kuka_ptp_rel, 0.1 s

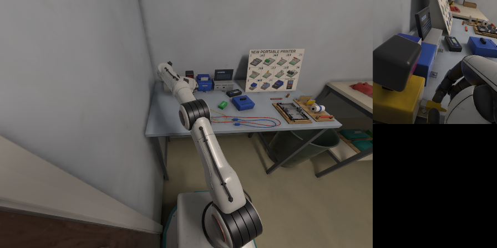R joints -19 56 42 -78 99 100, 865 83 20, 43 -10 -90, -10 -99 6, 0, tips 25 52 154, 26 83 157, 9 64 89, -15 61 79, -31 60 72. Torso joints 346. Base. Camera 22 153 562, 68 -4 -73, -5 -100 0

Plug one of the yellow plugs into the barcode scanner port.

PTP_REL {A1 -0.02, A2 -0.20, A3 0.35, A4 0.03, A5 -0.11, A6 0.17}
